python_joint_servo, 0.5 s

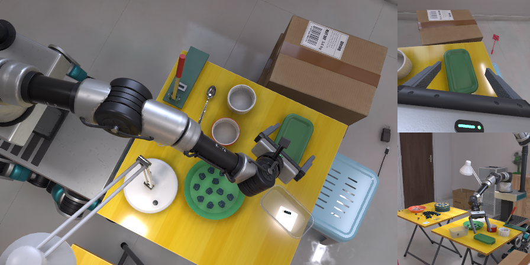R joints -15 79 -20 45 -104 -52 -105, 768 260 74, 29 63 -72, 94 -34 8, 128. Torso joints 16. Camera 589 -22 1126, -8 17 -98, 90 44 0
arm.servo_j([-0.262, 1.379, -0.347, 0.784, -1.810, -0.913, -1.827])
arm.gripper.move(0.128)
torso.move(0.016)

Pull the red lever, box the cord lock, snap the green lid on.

arm.servo_j([-0.262, 1.464, -0.342, 0.697, -1.805, -0.896, -1.816])
